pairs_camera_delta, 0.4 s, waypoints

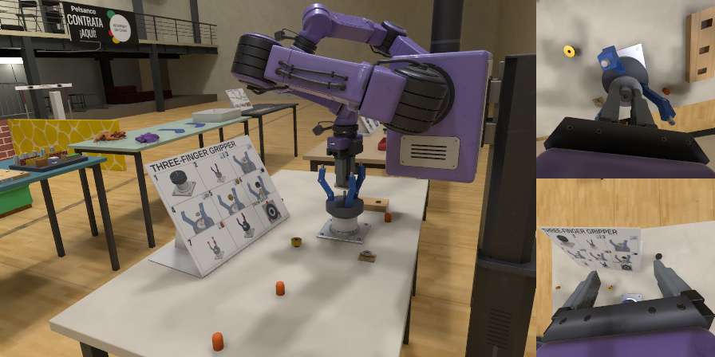R 42 -264 1078, -45 84 30, 30 -17 94, 94. L 214 1 1014, 5 96 28, 79 -21 57, 22. Base. Camera 1242, -5 -96 -28

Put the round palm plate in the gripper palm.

R: position x=+0 y=+0 z=+0 | L: position x=-1 y=+12 z=+4 rotation rx=-0.5 ry=+0.0 rz=-0.1 grip=-22 | base forward=+0 left=+0 turn_left=+0.0
